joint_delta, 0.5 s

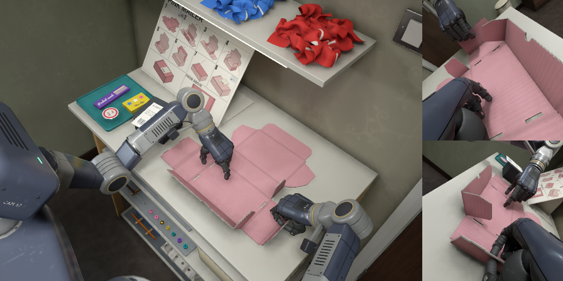R joints 44 70 -71 60 105 -85 -78, 544 -207 34, 1 10 -99, 1 99 10, 0, tips 17 34 106, 19 51 107, 7 44 73, -10 40 65, -21 39 59. L joints 0 48 -7 65 43 -100 -67, 555 57 16, 2 0 -100, -8 100 0, 49, tips 16 -3 124, 15 -92 125, 6 -43 74, -10 -40 65, -21 -40 58. Torso joints 463. Base. Camera 47 -382 925, 48 44 -76, 71 -70 4

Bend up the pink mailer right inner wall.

R456574481549451489618500t500509497i501493497m500500494r501500495l501501496 L503487501486499512484499t499500500i500502501m500500500r500500500l500500499 T499 B500500500
